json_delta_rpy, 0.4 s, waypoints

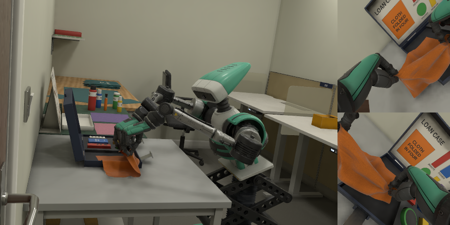R 662 127 59, 9 3 -100, 97 21 10, 0, tips 15 36 125, 25 48 125, 7 48 126, -10 43 56, -22 41 51. L 661 320 101, 10 -3 -100, -97 22 -10, 0, tips 14 -39 125, 24 -47 125, 5 -47 125, -10 -43 56, -22 -42 51. Base. Camera 917 1696 541, -27 -94 -19, -96 25 12

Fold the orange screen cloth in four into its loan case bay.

{"right": {"position": {"x": 21.4, "y": -0.3, "z": -14.3}, "rotation": {"roll": 0.3, "pitch": -1.3, "yaw": 0.1}, "thumb": {"thumb_x": 1.4, "thumb_y": 15.5, "thumb_z": -4.8}, "index": {"index_x": -3.3, "index_y": -6.1, "index_z": -2.7}, "middle": {"middle_x": -1.4, "middle_y": -6.7, "middle_z": -3.2}, "ring": {"ring_x": -0.1, "ring_y": 0.3, "ring_z": -0.2}, "little": {"little_x": 0.6, "little_y": -0.7, "little_z": 0.3}}, "left": {"position": {"x": 42.9, "y": 1.9, "z": -31.9}, "rotation": {"roll": -0.4, "pitch": -1.1, "yaw": 0.0}, "thumb": {"thumb_x": 3.1, "thumb_y": -14.7, "thumb_z": -5.3}, "index": {"index_x": -1.9, "index_y": 4.8, "index_z": -2.2}, "middle": {"middle_x": -0.2, "middle_y": 5.8, "middle_z": -3.3}, "ring": {"ring_x": -0.2, "ring_y": 0.0, "ring_z": 0.0}, "little": {"little_x": 0.4, "little_y": 0.0, "little_z": 0.0}}, "base": {"forward": -0.2, "left": 0.2, "turn_left": 0.0}}
